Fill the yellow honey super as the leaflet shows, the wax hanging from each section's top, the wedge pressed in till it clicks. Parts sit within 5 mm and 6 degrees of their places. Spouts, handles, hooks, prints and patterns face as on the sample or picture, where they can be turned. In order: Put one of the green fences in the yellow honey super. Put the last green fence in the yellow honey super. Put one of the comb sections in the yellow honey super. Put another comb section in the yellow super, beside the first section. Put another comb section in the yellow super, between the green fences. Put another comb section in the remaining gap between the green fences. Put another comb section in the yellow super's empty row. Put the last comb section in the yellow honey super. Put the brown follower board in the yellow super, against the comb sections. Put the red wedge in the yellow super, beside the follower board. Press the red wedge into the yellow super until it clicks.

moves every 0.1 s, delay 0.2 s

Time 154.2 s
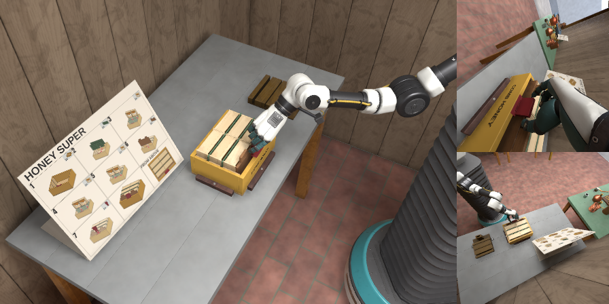C550 R525761479457587522453499412036t515512624i516582626m507543571r490541560l478541555e634721489

Rm500500501r500500502
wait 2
R501499499r500501501
R502500499t500506500i500494500
R502500499t500512500i500488500
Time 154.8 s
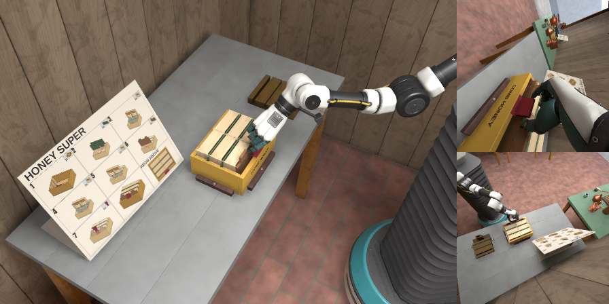C550 R525761479457587522453499412035t515513624i515581626m506543574r490540565l479539559e634721489

Rt500511500i500489500
Rt500500499i500497499
Rt501508498i502489497m500500499r500500499l500500499
Rt502518496i503481495m500500497r500500497l500500497
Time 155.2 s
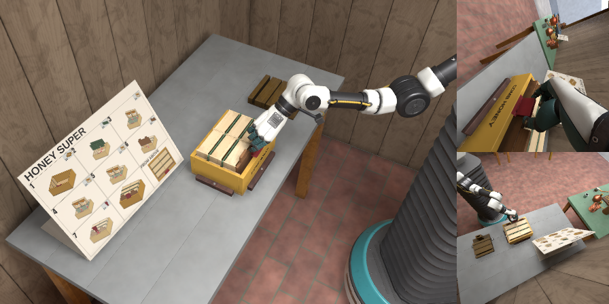C550 R525762479456587522453499412027t515518625i515575626m506543574r490540566l479539559e634721489

Rt502524495i503477494
Rt502524495m500500497r500500497l501501497
Rt502524495m500500497r500500497
Rm500500497r500500497l501501498
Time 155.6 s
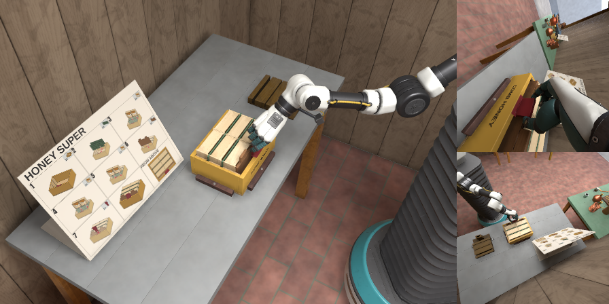C550 R525762479457587522453499412026t515518624i516573625m506543571r490540563l479539557e634721489

Rm500500497r500500497l500500498
hold
R501497499m500500497r500501497l500500498
R501496499
Rm500500497l500501498
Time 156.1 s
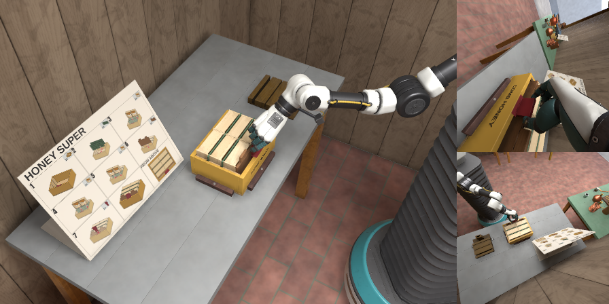C550 R525762479456587522453499412026t515518624i516573625m507543567r490540559l479540554e634721489

R501496499m500501498r499501499
hold
hold
Rm500501499r500501499l500501499
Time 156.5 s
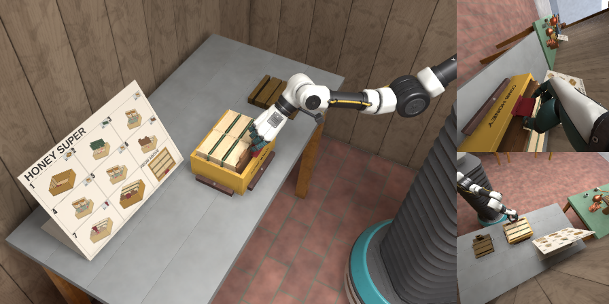C550 R525761479457587522453499412026t515518624i516573625m507544564r490541557l478541552e634721489

Rt503528493i503474492
R501492499t503531492i503470491r500501499
R501486499t503532491
R501482499
R502485499i505470490
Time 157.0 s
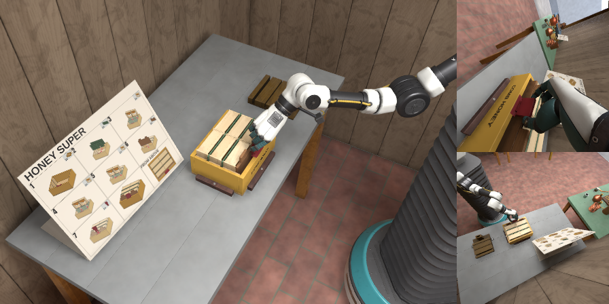C550 R525760479457587522453499412026t515518624i515573625m506545562r490543556l478542551e634721489

R501489499
hold
hold
hold
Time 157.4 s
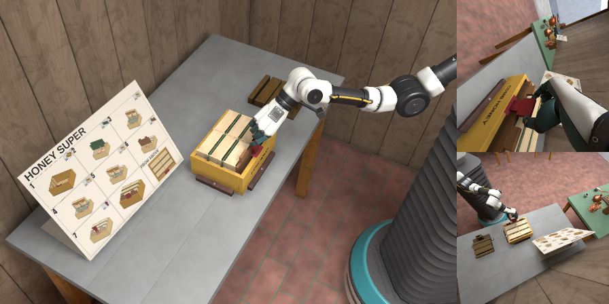C550 R525755479457587522453499412026t515518624i514573625m506545562r490543556l478542550e633721489

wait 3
R502504499502501500500
R502509498502500499500
R502513498502500499500
R501511498
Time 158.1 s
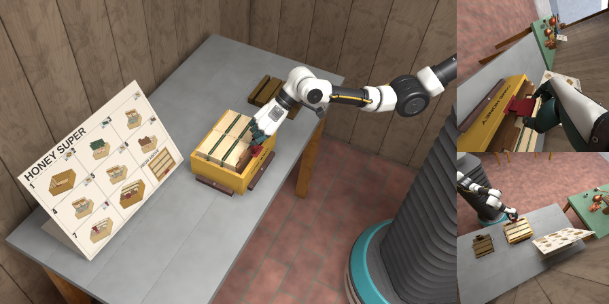C550 R525755479457587523452500412026t515518624i514573625m506545562r490543556l478542550e633721489

R501511499
R501510499
R500509500
R500508500
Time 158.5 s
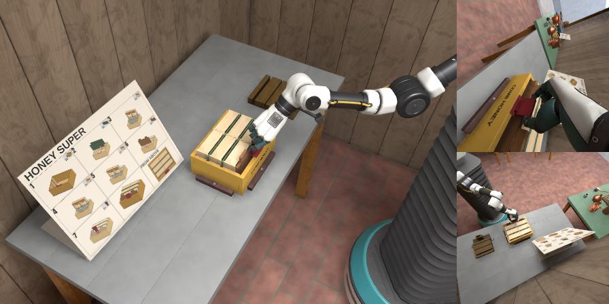C550 R525761478458587525452502412026t515518624i514573625m506545562r490543556l478542550e634721488

R500511500t501531491
R500514500
hold
Rt505532491
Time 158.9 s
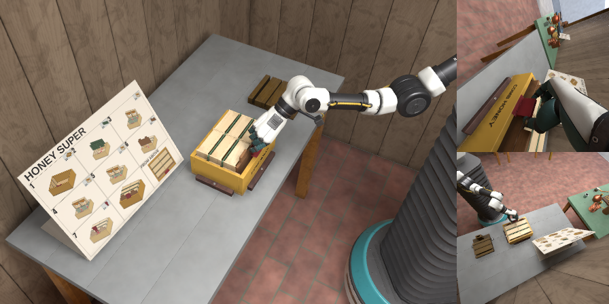C550 R525762479456587525452501412026t514518624i514573625m506545562r490543556l478542550e633720488

hold
hold
R501513501501501498500
hold
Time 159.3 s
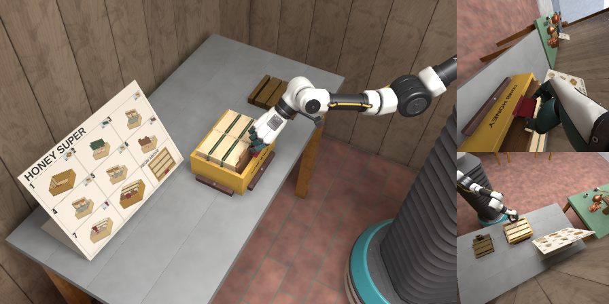C550 R524763478456586525452501412027t512517624i514572625m506545562r490543556l478542550e633720488

R501514500500502498500
R501514501500502498500
R501514501500503498500
R501514501
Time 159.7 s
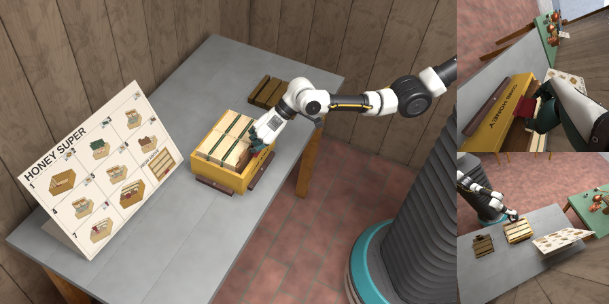C550 R524763478456586526450501413027t512517624i514572625m506545562r490543556l478542550e633720488

R501515501501502497500
R501515501501502497500
hold
hold
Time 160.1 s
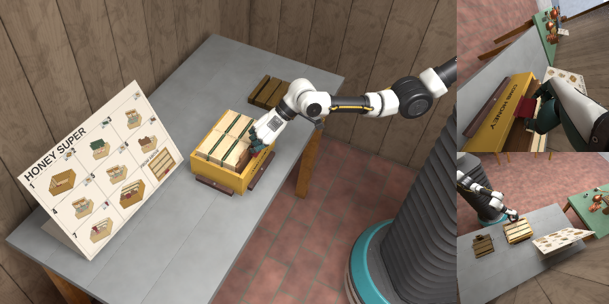C550 R525763478457586527448501415027t511517624i514571624m506545562r490543556l478542550e634721487

R502510502
R501505502500498498500
R501500502500497498500
R501497502501497498500
R501496501
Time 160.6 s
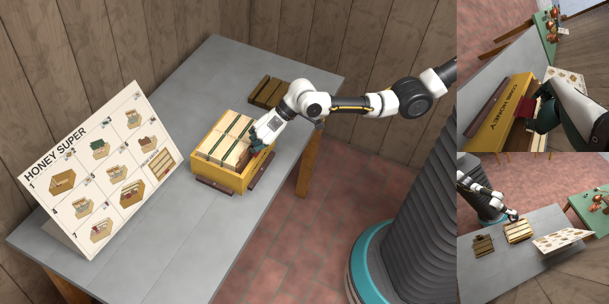C550 R525763478457586527448501415027t511516624i514571624m506545562r490543556l478542550e634721487

R501497501
hold
hold
Rt501517497i502485497
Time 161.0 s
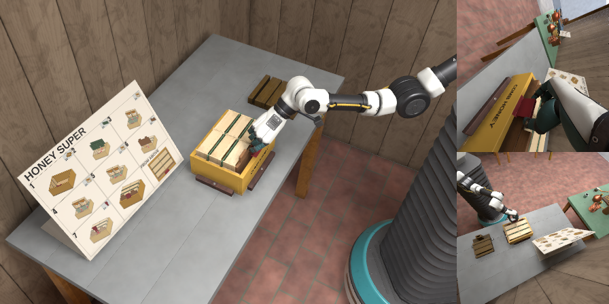C550 R524762478458587526450502413027t513517624i514572625m506545562r490543556l478542550e633721488

Rt500499500i500499500
Rt500498500i500502500
Rt500496500i500503500
Rt500494500i500506500m500499503r500499502l500499501
Rt501496500i500506500m500499506r500497503l501497503
Rt502499500i501505500r500498506l500498504
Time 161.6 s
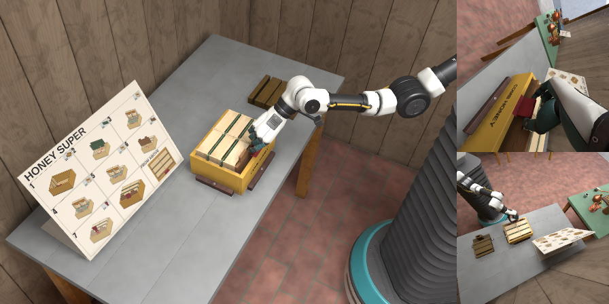C550 R525762479458587526450502413031t513514624i514576625m506545562r490543556l478542550e633721488

Rt502501500i501501500m500500506r500499504l500500505
Rt501502500m500500506l501500505
Rr500500502l501499504
Rr500500502l501499503
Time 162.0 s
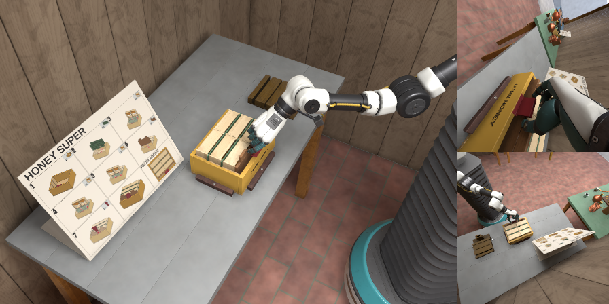C550 R524762479458587526450502413037t515511624i515581625m506544569r490540561l478540555e633721488

Rm500500501r500500502
Rr500500502
R502497499r500500502
R501491499r500500502
R502482499
